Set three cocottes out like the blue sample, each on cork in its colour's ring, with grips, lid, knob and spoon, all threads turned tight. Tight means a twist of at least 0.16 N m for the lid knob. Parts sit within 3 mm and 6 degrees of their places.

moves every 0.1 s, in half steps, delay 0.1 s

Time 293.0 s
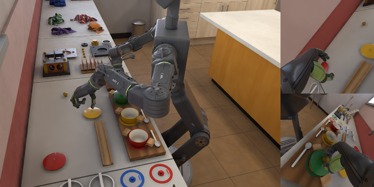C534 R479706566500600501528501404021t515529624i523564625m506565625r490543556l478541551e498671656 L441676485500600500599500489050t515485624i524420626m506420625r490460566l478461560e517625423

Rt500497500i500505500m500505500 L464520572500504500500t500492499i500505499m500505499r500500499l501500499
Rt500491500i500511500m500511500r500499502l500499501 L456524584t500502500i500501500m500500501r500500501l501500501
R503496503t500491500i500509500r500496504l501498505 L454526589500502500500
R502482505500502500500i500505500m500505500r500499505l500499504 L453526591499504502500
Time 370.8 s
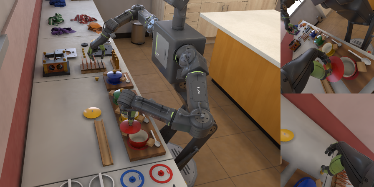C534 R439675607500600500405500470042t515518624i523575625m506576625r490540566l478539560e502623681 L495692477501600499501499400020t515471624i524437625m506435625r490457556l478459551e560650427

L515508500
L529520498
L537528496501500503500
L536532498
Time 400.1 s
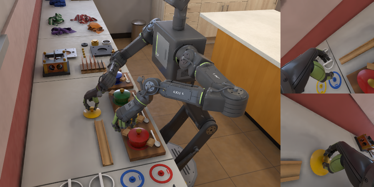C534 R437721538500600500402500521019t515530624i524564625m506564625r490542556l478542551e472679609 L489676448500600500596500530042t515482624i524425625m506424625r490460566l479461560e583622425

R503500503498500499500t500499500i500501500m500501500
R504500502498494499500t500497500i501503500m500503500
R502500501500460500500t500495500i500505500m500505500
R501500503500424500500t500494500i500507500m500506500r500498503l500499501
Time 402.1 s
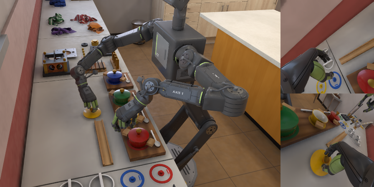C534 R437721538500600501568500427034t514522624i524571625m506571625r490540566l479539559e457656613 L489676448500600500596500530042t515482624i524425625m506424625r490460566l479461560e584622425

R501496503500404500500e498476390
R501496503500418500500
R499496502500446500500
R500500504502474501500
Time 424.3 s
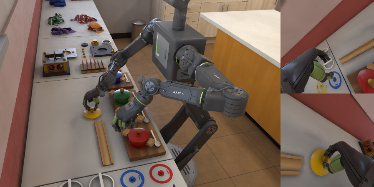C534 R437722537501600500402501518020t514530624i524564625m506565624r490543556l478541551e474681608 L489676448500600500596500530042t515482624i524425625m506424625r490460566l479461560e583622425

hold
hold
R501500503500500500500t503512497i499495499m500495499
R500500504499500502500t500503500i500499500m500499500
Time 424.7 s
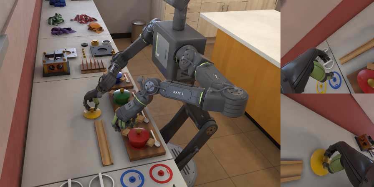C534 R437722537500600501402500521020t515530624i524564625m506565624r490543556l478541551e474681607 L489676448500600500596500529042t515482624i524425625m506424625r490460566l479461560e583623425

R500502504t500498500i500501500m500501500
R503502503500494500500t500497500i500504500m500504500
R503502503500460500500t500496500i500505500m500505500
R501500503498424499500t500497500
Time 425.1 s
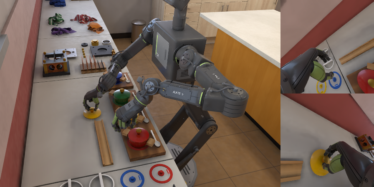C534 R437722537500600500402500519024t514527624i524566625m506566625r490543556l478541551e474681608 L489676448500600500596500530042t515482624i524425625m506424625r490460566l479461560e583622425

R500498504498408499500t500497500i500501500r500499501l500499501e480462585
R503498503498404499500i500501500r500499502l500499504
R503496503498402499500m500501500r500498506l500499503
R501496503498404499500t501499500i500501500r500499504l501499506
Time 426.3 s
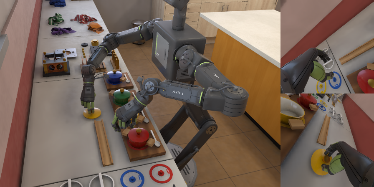C534 R437722537500600501518501402033t515523624i524571625m506571625r490540566l479539559e460657625 L489676448500600500596500530042t515482624i524425625m506424625r490460566l479461560e584622425

R500496500498408499500
R500496500498404499500
R502496501497402501500
R501496503499402502500
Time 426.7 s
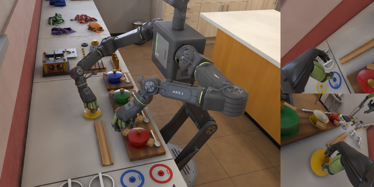C534 R437722537501600500571500429033t515523624i524571625m506571625r490540566l479539559e458657612 L489676448500600500596500530042t515482624i524425625m506424625r490460566l479461560e584622425

R501496503502404501500e500470386
R501498503502420501500
R498496504499448502500
R500498504500474500500
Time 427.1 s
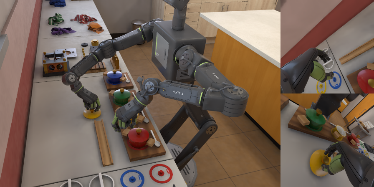C534 R437722537501600500600499494033t515523624i524571625m506571625r490540566l479539559e458653588 L489676448500600500596500530042t515482624i524425625m506424625r490460566l479461560e584622425

hold
hold
hold
hold
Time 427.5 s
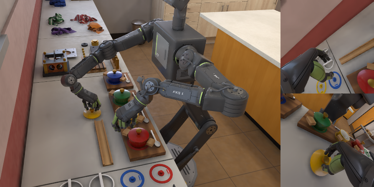C534 R437722537501600500600499501033t515523624i524571625m506571625r490540566l479539559e458652586 L489676448500600500596500529042t515482624i524425625m506424625r490460566l479461560e584622425

Rt500511500i500489500m500489500
R502496501
Rt500502500i499500500m501500500
Rt500508497i499500499m500499498r500500499l500500499
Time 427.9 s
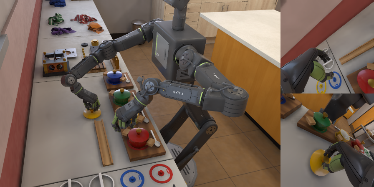C534 R437721537501600500600499501022t515527625i524565626m506565626r490540566l479539559e458652586 L489676448500600500596500530042t515482624i524425625m506424625r490460566l479461560e584622425

R501502503t501516495i499496498m500495497r500500497l501500497
R501504503t501519494i499492498m499492497
R503504503500508500500t501516495i499492498r500500497l501501497
R503506503500522500500t501517495i499490498m500490497r500500497
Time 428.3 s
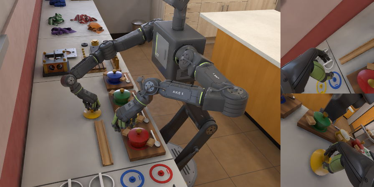C534 R437722537501600500600499500021t516530624i524566625m506566625r490540563l479539557e458652585 L489676448500600500596500530042t515482624i524425625m506424625r490460566l479461560e584622425

R504506502499544502500l500500498
R504506502499570502500m500491497r500500497l500500498
R503506503500584500500i498492497l500500498
R503506503500590500500
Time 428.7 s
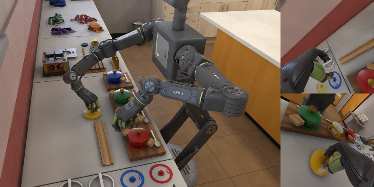C534 R437722537500600500589500455020t514530624i524564625m506565624r490540559l479540554e457656601 L489676448500600500596500530042t515482624i524425625m506424625r490460566l479461560e583622425

R503506503500592500500t503518494m500492497r500501498l500501498
R503506503500590500500
R503506503500590500500
R503506503500590500500r500501499l500501499
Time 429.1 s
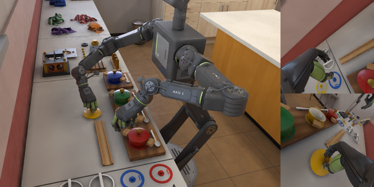C534 R437722537500600501541501409020t515530624i524564624m506565624r490541557l478541552e460659621 L489676448500600500596500530042t515482624i524425625m506424625r490460566l479461560e584622425

R505506504500580500500
R505506504498564499500
R503506503498552499500r499501499
R503508503500548500500
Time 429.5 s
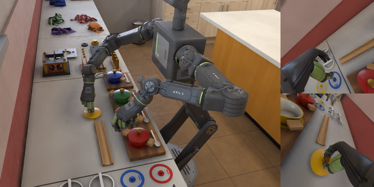C534 R437722537500600500497500400020t514530624i524564624m506565624r490542556l478541551e462659629 L489676448500600500596500530042t515482624i524425625m506424625r490460566l479461560e584622425

R503508503502546501500
R503506503500548500500
R503506503500548500500
R503508503500546500500
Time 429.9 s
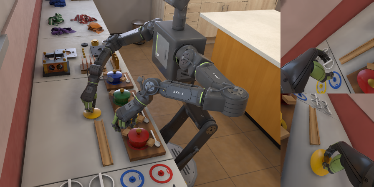C534 R437722537500600500459500409020t514530624i524564624m506565624r490542556l478541551e465662632 L489676448500600500596500530042t515482624i524425625m506424625r490460566l479461560e583622425

R503508503502546501500t505518494i499493498r500501500
R503506503503548499500
R499498502500500500500
hold
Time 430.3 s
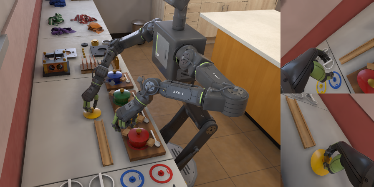C534 R438722537500600500441500419020t514530623i524564624m506565624r490543556l478541551e467666632 L489676448500600500596500530042t515482624i524425625m506424625r490460566l479461560e583622425

hold
R503500503
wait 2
R501504503500502500500t505527490i497486496m499487495
R501508503500504500500t506531487i497484495m499485493
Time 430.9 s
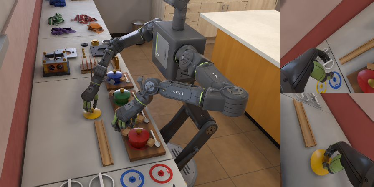C534 R437722537499600500444499417020t515530623i524565624m506565624r490543556l478541551e466665632 L489676448500600500596500530042t515482624i524425625m506424625r490460566l479461560e584622425

R501512503500504500500t506532487m500485494
R501514503500504500500t507532486m500485494
R503516503501506498500
R503516503501506498500
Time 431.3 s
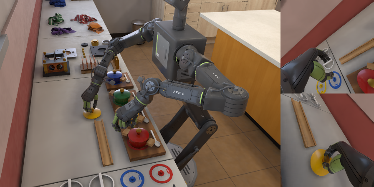C534 R437722537499600499442498418019t515530624i524564624m506564624r490543556l478541551e467666632 L490676448500600500596500530042t515482624i524425625m506424625r490460566l479461560e583622425

R501516503503512499500
R501516503503520499500
R500516504503522499500
R500514504501518498500
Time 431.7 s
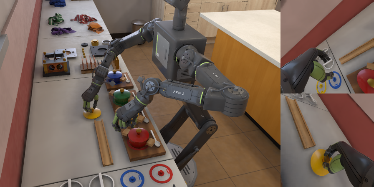C534 R438722537499600499434499425018t513530623i524563624m506564624r490543556l478541551e468668630 L490676448500600500596500530042t515482624i524425625m506424625r490460566l479461560e583622425

R500514504501512498500
R500514504502510501500
R500516504502512501500t511533486
R502516505501512498500
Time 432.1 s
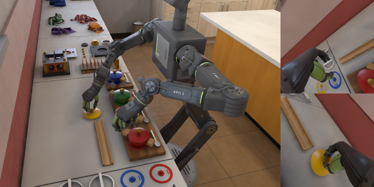C534 R437722536499600499428498431018t512531623i524563624m506564624r490543556l478541551e469670630 L490676448500600500596500530042t515482624i524425625m506424625r490460566l479461560e583622425

R502514505501510498500
R502514505503510499500
R499500502500498500500
hold
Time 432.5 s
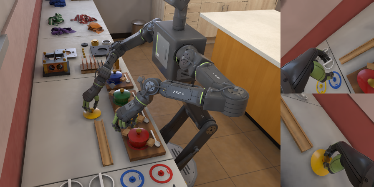C534 R437722536498600499424498435018t512531623i524563624m506565624r490543556l478541551e469671629 L490676448500600500596500530042t515482624i524425625m506424625r490460566l479461560e583622425

hold
hold
hold
R501502503500502500500
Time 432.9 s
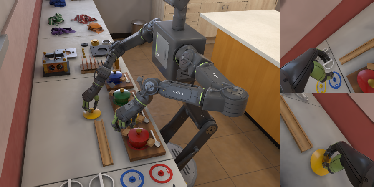C534 R437722536499600499426498433019t515531624i524564625m506564625r490543556l478541551e469670629 L489676448500600500596500529042t515482624i524425625m506424625r490460566l479461560e583622425

R501508503500504500500
R501510503500504500500
R501512503500506500500
R501514503501506498500
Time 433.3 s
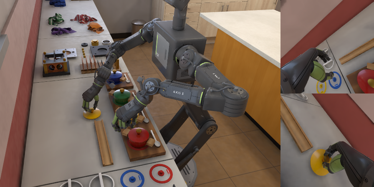C534 R437722536498600498425498434019t515531624i524564625m506564624r490543556l478541551e469671629 L489676448500600500596500530042t515482624i524425625m506424625r490460566l479461560e583622425

R501516503501506498500
R501516503501508498500
R501516503501512498500
R501514503503518499500
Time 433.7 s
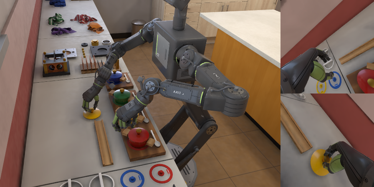C534 R437722536499600498422498438018t514531624i524564625m506564624r490543556l478541551e470672628 L490676448500600500596500530042t515482624i524425625m506424625r490460566l479461560e583622425

R500514504503522499500
R500514504500522500500
R502516505500522500500t511533485i497484494
R502516505501520498500
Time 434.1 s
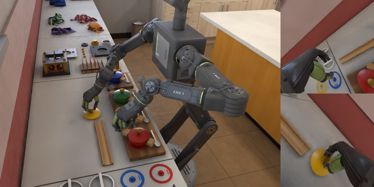C534 R437722536498600498414497450018t513531623i524564624m506565624r490543556l478541551e471675626 L490676448500600500596500530042t515482624i524425625m506424625r490460566l479461560e583622425

R502514505503514499500
hold
hold
R499500502500500500500
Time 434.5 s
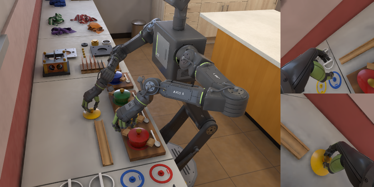C534 R437722536498600499410497456018t514531623i524564624m506565624r490543556l478541551e472676624 L490676448500600500596500530042t515482624i524425625m506424625r490460566l479461560e583622425

R500502504t512528489i498486496m500486494
R502504505501502498500t511525490i498488496m500487494
R504492506t508523492m500489496
R507474503t506521493i497488496m500490496
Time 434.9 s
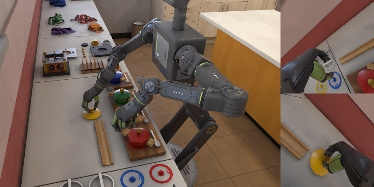C534 R437722536498600499410498456019t518531624i524565625m506564624r490543556l478541551e471675625 L489676448500600500596500529042t515482624i524425625m506424625r490460566l479461560e583622425

R522452494500496500500t503520493m500492497
R542438488500492500500t499519494i498488497m500494498
R562434484500486500500t497518494m500495498
R577440479501482498500
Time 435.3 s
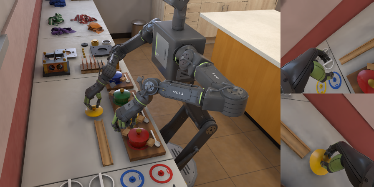C534 R444712535499600499412499452019t523530624i523566625m506563625r490543556l478541551e470674623 L489676448500600500596500529042t515482624i524425625m506424625r490460566l479461560e584622425

R586448479501482498500t497518494i499489496e489494475
R587452477501482498500t498517494e490496469
R587454477501482498500e492500459
R589456478501480498500e494502454
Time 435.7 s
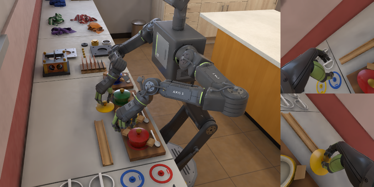C534 R462702530500600500420500441020t519530624i524566625m506564625r490543556l478541551e468673617 L489676448500600500596500530042t515482624i524425625m506424625r490460566l479461560e584622425

R583456480501482498500e495502447
R576460481501484498500t499517495i498490498e496500446
R562468484501486498500
R544476489500490500500
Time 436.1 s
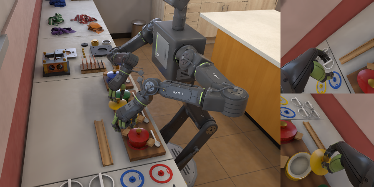C534 R478695525501600501427501432020t518530624i524566625m506564625r490543556l478541551e467674608 L489676448500600500596500530042t515482624i524425625m506424625r490460566l479461560e583622425

R523486497
R508492501
hold
hold
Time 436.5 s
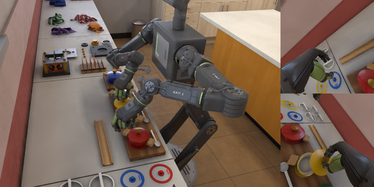C534 R484692524501600501430501429020t517530624i523565625m506564625r490543556l478541551e468674603 L489676448500600500596500530042t515482624i524425625m506424625r490460566l479461560e583622425

hold
hold
Rt499517495i499491497
hold
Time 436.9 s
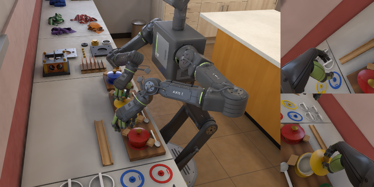C534 R484692524501600501430501429020t517530624i523565625m506564625r490543556l478541551e468674603 L489676448500600500596500530042t515482624i524425625m506424625r490460566l479461560e583622425

hold
Rt501517495e494492499
Re476468500
Re461444500
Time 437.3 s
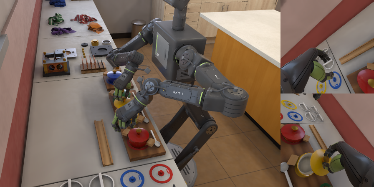C534 R484692524501600501430501428020t515530624i524565625m506565625r490543556l478541551e467673603 L489676448500600500596500530042t515482624i524425625m506424625r490460566l479461560e583622425

Re459432499
Re462430496
Re465428495
Re470430493
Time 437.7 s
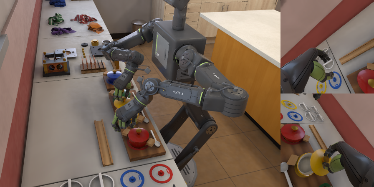C534 R484692523500600501430501428020t515530624i524565625m506565625r490543556l478541551e457656603 L489676448500600500596500530042t515482624i524425625m506424625r490460566l479461560e583622425

R501496503e474424490
Re477422488
R500496504e483430490
Re494466493
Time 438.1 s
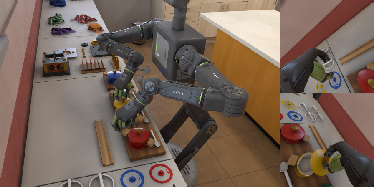C534 R484692523501600500430501428020t515530624i524565625m506565625r490543556l478541551e452640601 L489676448500600500596500530042t515482624i524425625m506424625r490460566l479461560e583622425

hold
hold
hold
Rt503517495
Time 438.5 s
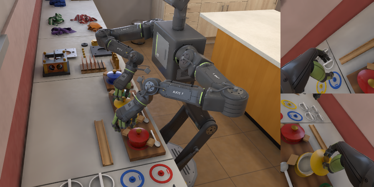C534 R484692524501600501430501428020t515530624i524565625m506565625r490543556l478541551e452640601 L489676448500600500596500530042t515482624i524425625m506424625r490460566l479461560e583622425

R504500500
R514512498
R524524495
R532530492
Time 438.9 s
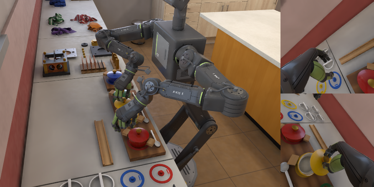C534 R485693523501600500430501428020t516530624i524565625m506565625r490543556l478541551e452641600 L489676448500600500596500530042t515482624i524425625m506424625r490460566l479461560e583622425

R532534492497500501500
R529536493e509524475
R524534495
R513526499
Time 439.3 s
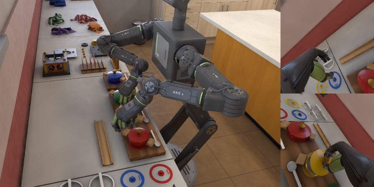C534 R492702521500600500430500428020t516530624i524565625m506565625r490543556l478541551e455649593 L489676448500600500596500530042t515482624i524425625m506424625r490460566l479461560e583622425

R505518502
hold
R501500503
hold
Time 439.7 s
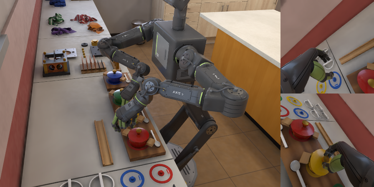C534 R493706520500600499430500428020t516530624i524565625m506564625r490543556l478541551e456650593 L489676448500600500596500529042t515482624i524425625m506424625r490460566l479461560e583622425

hold
R500496504
hold
R498496504
hold
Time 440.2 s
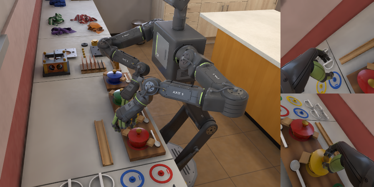C534 R493706521500600500430500428020t516530624i524565625m506564625r490543556l478541551e456650594 L489676448500600500596500530042t515482624i524425625m506424625r490460566l479461560e583622425

hold
R501498503
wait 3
Rt500509498i499496499m500496499
Rt500501500i500499500m500499500
Rt500498500i500502500m500502500
Rt500496500i500504500m500504500
Rt500489500i500511500m500511500r500499502l500499501
Rt500481500i500518500m500519500r500500504l501497503
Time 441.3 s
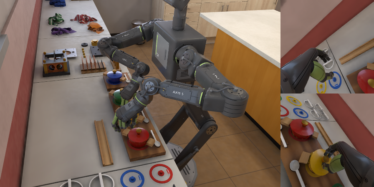C534 R492706521500600499430500428025t516527625i524567625m506567625r490543556l478541551e456650594 L489676448500600500596500530042t515482624i524425625m506424625r490460566l479461560e583622425

Rt500485500i500514500m500515500r500499504l501498505
Rm500507500l501499503
Rr500497504l500500502
Rr500498504l500500502
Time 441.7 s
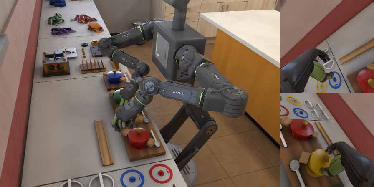C534 R492706521500600500430500428060t515510625i524584625m506584625r490542560l479539555e456650594 L489676448500600500596500530042t515482624i524425625m506424625r490460566l479461560e583622425

R501490503
R498476505r500500502l501500502
R483464519500504500500r500500502l501500502
R461462539500508500500
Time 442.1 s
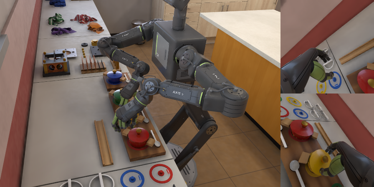C534 R492703522501600500430500429060t515509625i524584625m506584625r490540565l479539558e455648596 L489676448500600500596500530042t515482624i524425625m506424625r490460566l479461560e583622425

R440466557500510500500l500500501e485462579
R429470567500512500500l500500501e488456595
R425472570500514500500e498462604
R425472570500514500500e508464606
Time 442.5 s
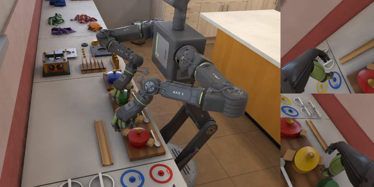C534 R480697532500600500425500434060t515509625i524584625m506584625r490540566l478539559e452641610 L489676448500600500596500530042t515482624i524425625m506424625r490460566l479461560e583623425

R427472571500514500500e516460603
R430474574500514500500
R435476578500514500500
R439474584500514500500
